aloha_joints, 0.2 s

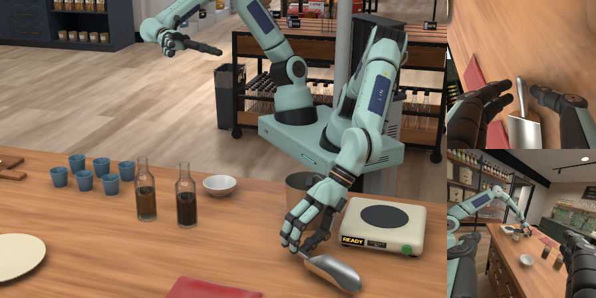R joints -10 24 -14 96 33 110 -76, 541 -25 350, -14 99 -7, 97 16 20, 152, tips 0 -92 177, 15 90 178, -15 90 178. L joints 53 27 4 83 15 40 -71, 591 719 36, 60 1 -80, -79 -20 -59, 33, tips 0 28 176, 15 -27 178, -15 -27 178. Torso joints 461. Camera 1265 1776 804, -38 -84 -38, -91 42 -2
[0.917, 0.479, 0.072, 1.441, 0.259, 0.693, -1.242, 0.21, 0.000, 0.028, 0.176, 0.015, -0.027, 0.178, -0.015, -0.027, 0.178, -0.178, 0.413, -0.238, 1.677, 0.578, 1.916, -1.330, 1.00, 0.000, -0.092, 0.177, 0.015, 0.090, 0.178, -0.015, 0.090, 0.178, 0.461]

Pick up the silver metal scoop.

[0.912, 0.491, 0.071, 1.428, 0.259, 0.690, -1.238, 0.16, 0.000, 0.025, 0.176, 0.015, -0.022, 0.178, -0.015, -0.022, 0.178, -0.178, 0.413, -0.238, 1.676, 0.578, 1.917, -1.330, 1.00, 0.000, -0.092, 0.177, 0.015, 0.090, 0.178, -0.015, 0.090, 0.178, 0.461]
